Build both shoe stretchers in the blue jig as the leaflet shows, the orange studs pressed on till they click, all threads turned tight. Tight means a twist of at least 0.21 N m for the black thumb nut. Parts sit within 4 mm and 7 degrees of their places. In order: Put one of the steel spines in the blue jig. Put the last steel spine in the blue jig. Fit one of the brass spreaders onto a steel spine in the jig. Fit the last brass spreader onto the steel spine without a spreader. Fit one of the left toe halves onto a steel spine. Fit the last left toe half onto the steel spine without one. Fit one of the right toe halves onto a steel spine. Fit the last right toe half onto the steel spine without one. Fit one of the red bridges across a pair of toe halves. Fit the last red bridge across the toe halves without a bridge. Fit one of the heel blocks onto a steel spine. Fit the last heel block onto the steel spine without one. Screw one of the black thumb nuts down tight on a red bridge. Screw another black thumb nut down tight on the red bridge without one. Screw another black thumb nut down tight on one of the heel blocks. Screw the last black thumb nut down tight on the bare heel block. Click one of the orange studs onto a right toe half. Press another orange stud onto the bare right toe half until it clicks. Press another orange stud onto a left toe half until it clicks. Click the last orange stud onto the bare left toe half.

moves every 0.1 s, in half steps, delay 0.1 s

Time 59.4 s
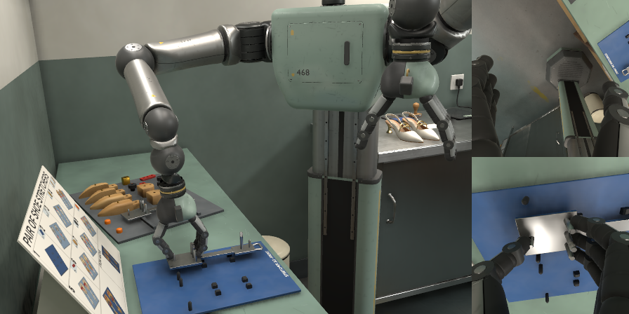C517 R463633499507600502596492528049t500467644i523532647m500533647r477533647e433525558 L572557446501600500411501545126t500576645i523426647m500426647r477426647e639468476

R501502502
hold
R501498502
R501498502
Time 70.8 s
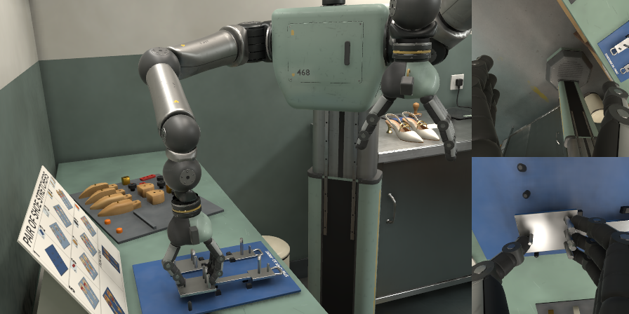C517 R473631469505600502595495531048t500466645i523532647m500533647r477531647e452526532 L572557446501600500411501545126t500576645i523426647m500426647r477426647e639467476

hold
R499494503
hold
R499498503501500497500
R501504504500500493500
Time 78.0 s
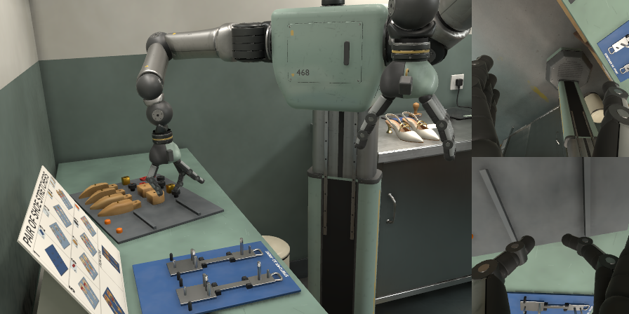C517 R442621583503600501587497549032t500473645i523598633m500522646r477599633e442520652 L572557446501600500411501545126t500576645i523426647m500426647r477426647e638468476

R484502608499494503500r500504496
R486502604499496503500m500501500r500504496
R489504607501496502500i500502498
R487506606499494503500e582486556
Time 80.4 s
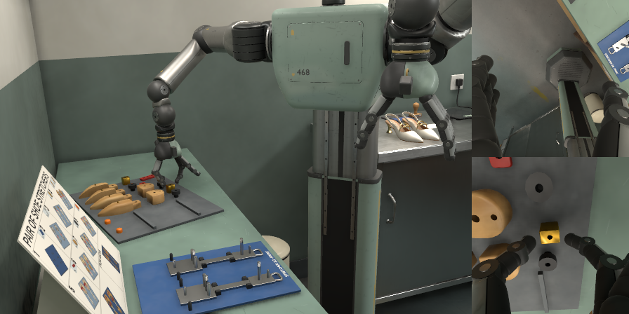C517 R436634629501600501581498558035t500473645i523603629m500525647r477599632e471517675 L572557446501600500411501545126t500576645i523426647m500426647r477426647e638468475

R503514501e498512501
R503506501
hold
hold
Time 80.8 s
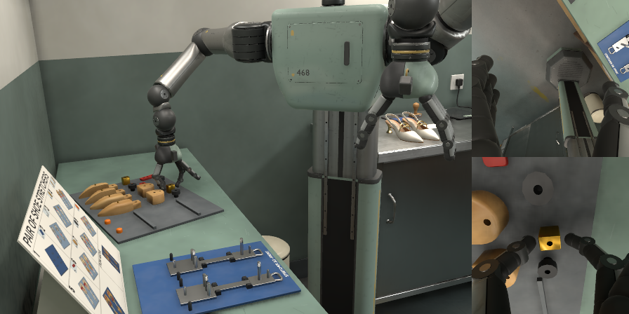C517 R437636629501600501581499558035t500473645i523603629m500525647r477599632e471519675 L572557446501600500411501545126t500576645i523426647m500426647r477426647e638468476

Rt500503500m500496500r500503497
Rt500507500m500492500
Rt500510500m500494500
Rt500505500m500494500
Rt500505500m500495500
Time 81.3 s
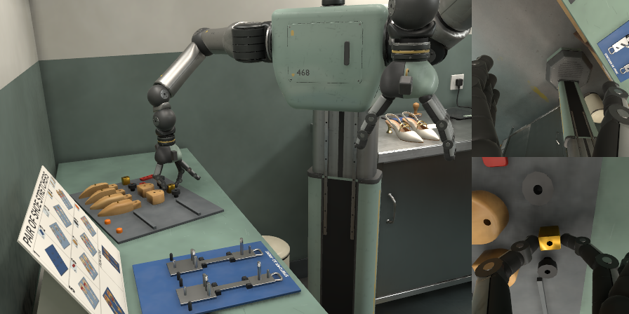C517 R436636628501600501581499558022t500479645i523603629m500520647r477599633e471519675 L572557446501600500411501545126t500576645i523426647m500426647r477426647e638468476

Rt500506498i500498502m500487496r500503497
Rt500514494i500494505m500477489r500500499
Rt500520491m500468483r500497503
Rt500520491i500494505m500470484r500495504
Rt500521491i500494505m500469484r500495503
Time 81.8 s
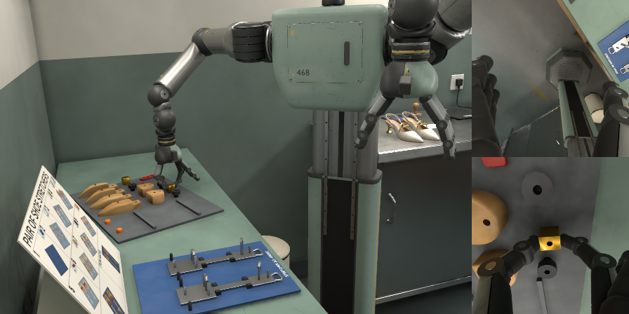C517 R437636629501600501581499558018t500480645i523597633m500517646r477595636e471519675 L572557446501600500411501545126t500576645i523426647m500426647r477426647e638468476

Ri500494505r500495503
Ri500493505r500496503
Ri500493504r500493504
R501490502i500494504
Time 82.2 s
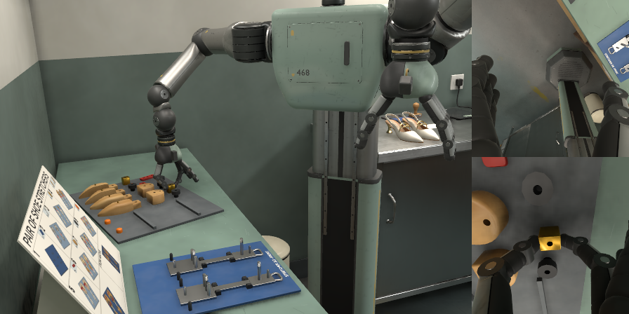C517 R436636629501600501581499558018t500481644i523590639m500517646r477590640e471519675 L572557446501600500411501545126t500576645i523426647m500426647r477426647e638468476

R501474502i500494504r500497502
R503460501i500493504r500497502
R503454498i500496502r500496502
R505456487i500499500r500499501e507486503
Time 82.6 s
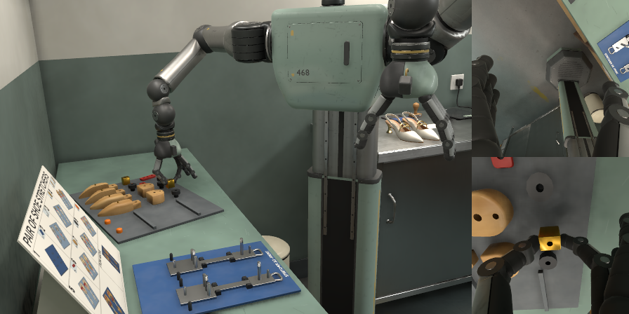C517 R436629628501600501581499558018t500481644i523583643m500517646r477584643e473515676 L572557446501600500411501545126t500576645i523426647m500426647r477426647e638468476

R507462468500502500500i500499500r500499500e496498498
R509472443500504500500i500497501
R511480417500506500500r500502499
R514488401500508500500i500496502r500499500
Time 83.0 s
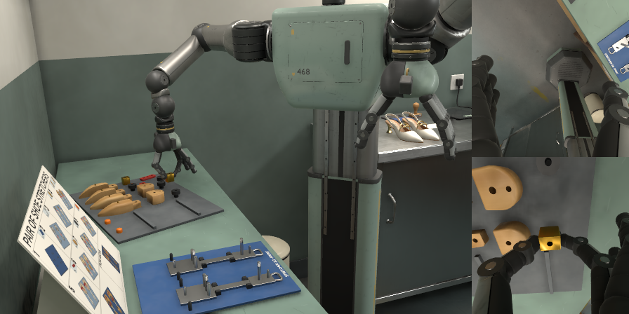C517 R438623617501600501583499556018t500481644i523581644m500517646r477583643e467515673 L572557446501600500411501545126t500576645i523426647m500426647r477426647e638467475

R515494395500508500500e418522447
R517496394498508501500r500500499
R517496394498508501500r500499500
R520496394500506500500r500497501
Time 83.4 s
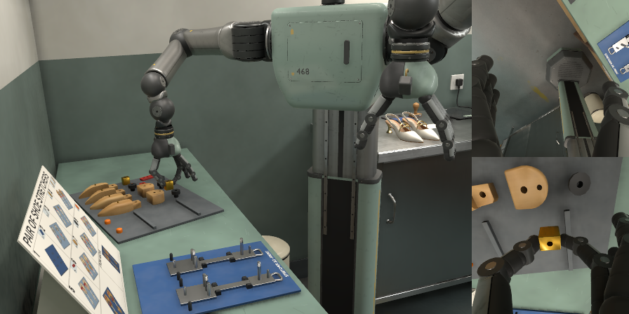C517 R441622593500600501586500551018t500481644i523578645m500517646r477583643e448519658 L572557446501600500411501545126t500576645i523426647m500426647r477426647e638467475

R520496394500506500500
R520498394500508500500r500496502
R519498393499508498500
R520498394497508499500
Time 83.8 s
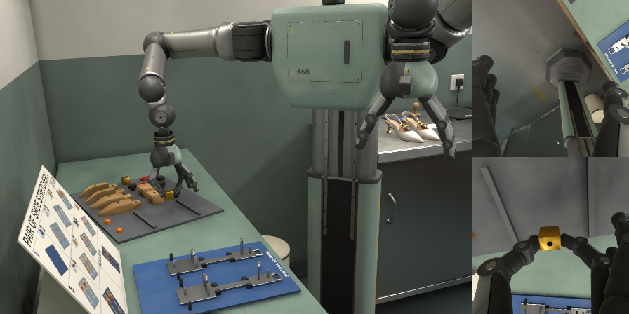C517 R444622570500600501589499547018t500481644i523578645m500517646r477579645e431519634 L572557446501600500411501545126t500576645i523426647m500426647r477426647e638467475

R520496394498508501500
R521496393500508500500
R521496393500508500500e475496372
R521498396498508501500
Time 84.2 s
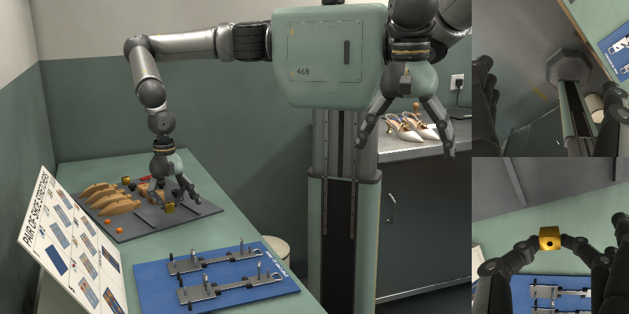C517 R448622546500600501591499541018t500481644i523578645m500517646r477578645e423520607 L572557446501600500411501545126t500576645i523426647m500426647r477426647e638467476

R521496396498508501500
R523496395500506500500
R523496395500506500500
R521500396498508501500
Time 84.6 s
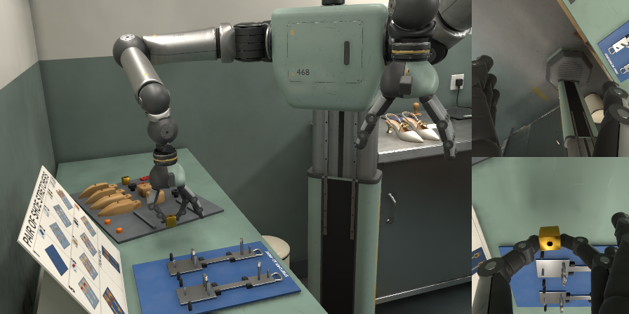C517 R453622523500600501593500536018t500481644i523578645m500517646r477578645e424520583 L572557446501600500411501545126t500576645i523426647m500426647r477426647e638467476

R523502395498508501500e528502391
R521506403498506501500
R517512418498506501500
R514520442
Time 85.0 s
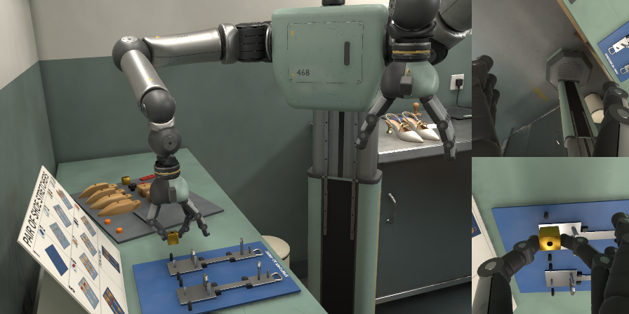C517 R457624502499600501595500531018t500481644i523578645m500517646r477578645e430521562 L572557446501600500411501545126t500576645i523426647m500426647r477426647e638468476

R507524468498502501500
R503520486
hold
hold
